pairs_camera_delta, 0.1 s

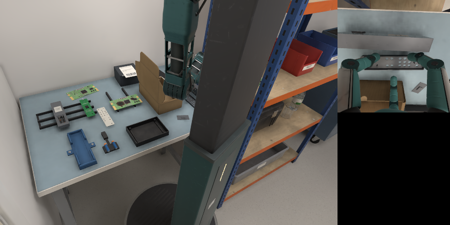R 124 -96 1226, -7 77 64, 5 64 -77, 73, tips 0 -45 153, 39 23 152, -39 23 152. Base. Camera 1555, 7 -77 -64

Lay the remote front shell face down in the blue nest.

position x=-1 y=+10 z=+9 rotation rx=+0.1 ry=+0.0 rz=+0.0 grip=+1 index index_x=+0 index_y=+1 index_z=+0 middle middle_x=+0 middle_y=+1 middle_z=+0 | base forward=+0 left=+0 turn_left=+0.0
